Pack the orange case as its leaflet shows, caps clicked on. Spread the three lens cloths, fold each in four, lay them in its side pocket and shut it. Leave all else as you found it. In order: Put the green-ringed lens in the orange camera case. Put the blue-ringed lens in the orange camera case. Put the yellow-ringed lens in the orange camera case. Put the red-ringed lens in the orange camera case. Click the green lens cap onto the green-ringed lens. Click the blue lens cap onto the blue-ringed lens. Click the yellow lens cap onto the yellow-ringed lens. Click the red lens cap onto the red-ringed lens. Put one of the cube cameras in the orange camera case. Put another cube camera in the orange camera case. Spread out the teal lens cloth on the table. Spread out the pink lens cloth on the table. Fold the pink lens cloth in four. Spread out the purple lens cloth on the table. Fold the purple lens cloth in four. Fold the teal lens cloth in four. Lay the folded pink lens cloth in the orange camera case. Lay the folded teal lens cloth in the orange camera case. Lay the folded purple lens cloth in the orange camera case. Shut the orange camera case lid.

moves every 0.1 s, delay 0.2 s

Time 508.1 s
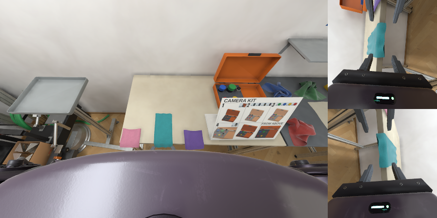C560 R511680280460533586500407536055e594610232 L484681280542534584498593463055e405611246 E500560

L500500500
hold
R499500501 L501500501501500499500
R497501505 L504499506e500501497
R495502509 L506499511500499499500e498500494
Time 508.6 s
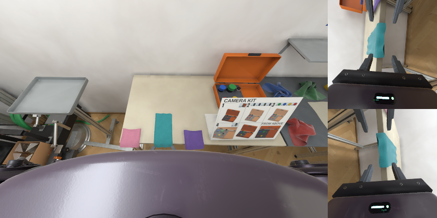C560 R511680281460533586500407536055e594610232 L484681280542534584498593464055e406611246 E500560

R494502511 L506499512e498500494
R494501511 L506500511e499499495
R495500510 L505500511e500499497
R496500510 L505500510e500500499
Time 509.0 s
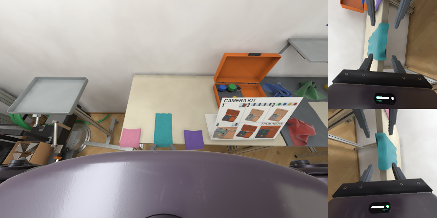C560 R509681285460533586500407536055e592611234 L486681285542533585500593464055e405611243 E500560

R497500508 L504499508e499500499
R497499506 L502499506e498500498
R498499505 L501499505
R499498503500500500496 L501498503501501500496
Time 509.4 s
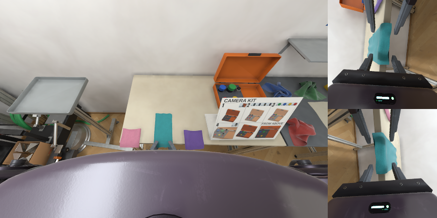C560 R507681289460533586500407536055e591612235 L488681290541533585500593464055e405611242 E500560

hold
R500498499501500500490 L500498499500500500491
R500497498 L500497497
R500497497500500500493 L500497497500500500492
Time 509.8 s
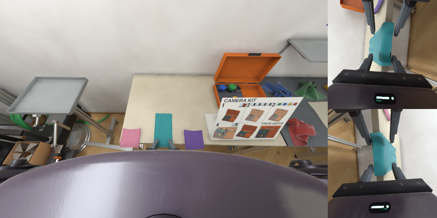C560 R507680290460533586500407536051e592612236 L489680291542532585500594465050e405611243 E500560

R500497496 L500497496
R500494496501500500489 L500494496501499499490
R500493494 L500494495
R500490494502501501487 L500490495502500499487
